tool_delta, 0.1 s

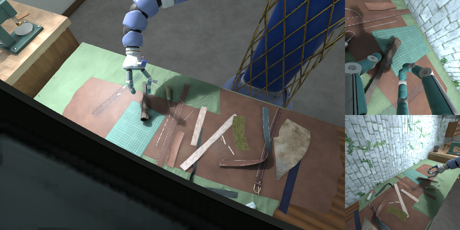R -202 686 457, -4 64 -77, -98 -16 -8, 35, tips 0 -60 147, 8 4 147, -7 4 147. Camera 775, -5 90 44, 100 5 0

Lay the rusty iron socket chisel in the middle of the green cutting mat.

R500498505500500500489t500508500i496498500m504498500
